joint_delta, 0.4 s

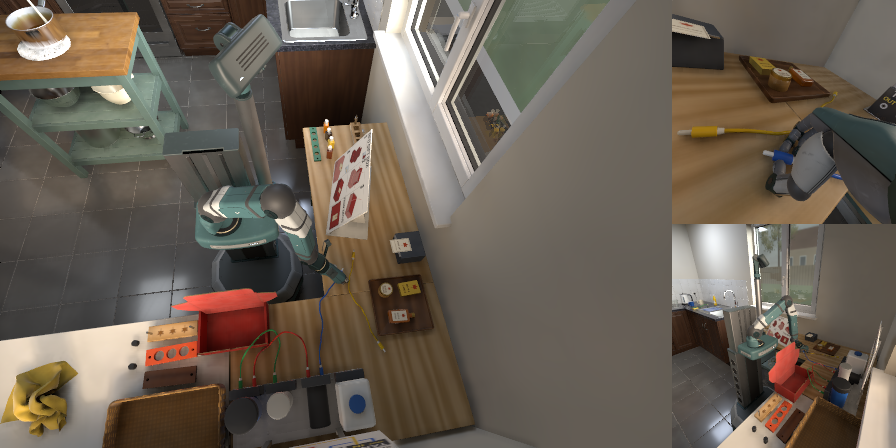R joints -61 45 127 -34 32, 273 443 756, -21 29 -93, 81 58 0, 7, tips 17 27 106, 19 54 108, 7 44 74. Torso joints 596. Base. Camera 640 282 2037, -43 12 -89, 15 99 6

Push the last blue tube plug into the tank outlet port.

R503503504486515493t501512496i502490493m500500496 B500500500
